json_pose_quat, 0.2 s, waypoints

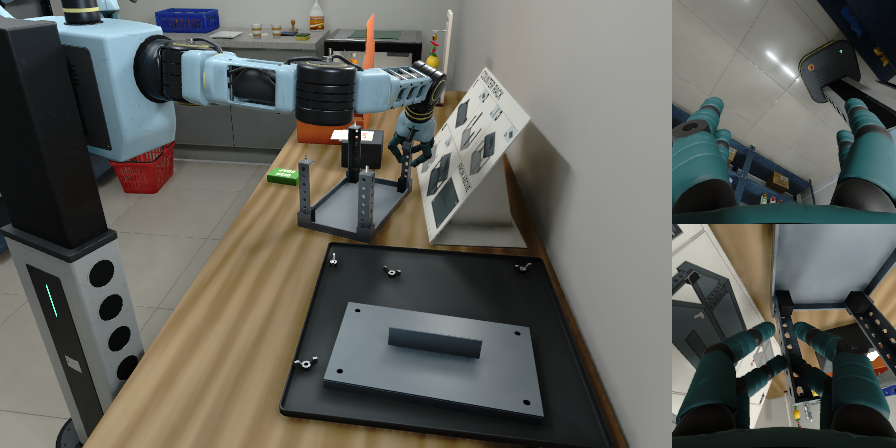R 462 -515 970, 42 24 -88, -20 97 17, 15, tips 19 -16 131, 19 16 131, -19 9 129, -19 -4 127. L 312 269 1173, 0 0 -100, -48 -88 0, 112, tips 19 66 131, 19 -66 131, -19 -66 131, -19 66 131. Base. Camera -597 -903 1404, 76 42 -49, 49 -87 0
{"right": {"position": [0.462, -0.515, 0.970], "rotation": [0.224, -0.077, 0.966, 0.106], "gripper": 0.015, "thumb": [0.019, -0.016, 0.131], "index": [0.019, 0.016, 0.131], "middle": [-0.019, 0.009, 0.129], "ring": [-0.019, -0.004, 0.127]}, "left": {"position": [0.312, 0.269, 1.173], "rotation": [0.001, -0.968, 0.250, 0.000], "gripper": 0.112, "thumb": [0.019, 0.066, 0.131], "index": [0.019, -0.066, 0.131], "middle": [-0.019, -0.066, 0.131], "ring": [-0.019, 0.066, 0.131]}, "base": [0.000, 0.000, 0.000]}

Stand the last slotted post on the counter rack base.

{"right": {"position": [0.462, -0.515, 0.962], "rotation": [0.225, -0.077, 0.966, 0.105], "gripper": 0.016, "middle": [-0.019, -0.006, 0.122], "ring": [-0.019, 0.009, 0.119]}, "left": {"position": [0.311, 0.269, 1.174], "rotation": [0.000, -0.968, 0.250, -0.001]}}
